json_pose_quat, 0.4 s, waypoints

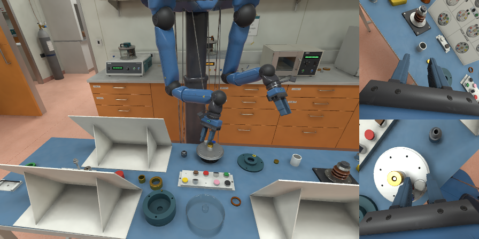R 425 -67 70, 23 -30 -93, -80 -61 0, 32. L 448 314 204, 68 19 -70, 48 -84 24, 40. Base. Camera 1147 -290 647, -85 11 -51, 15 99 -3
{"right": {"position": [0.425, -0.067, 0.070], "rotation": [0.085, 0.880, -0.435, 0.172], "gripper": 0.032}, "left": {"position": [0.448, 0.314, 0.204], "rotation": [0.015, 0.880, 0.278, 0.384], "gripper": 0.040}, "base": [0.000, 0.000, 0.000]}

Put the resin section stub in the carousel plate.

{"right": {"position": [0.459, -0.076, 0.111], "rotation": [0.073, 0.899, -0.387, 0.192], "gripper": 0.035}, "left": {"rotation": [0.015, 0.883, 0.275, 0.381]}}
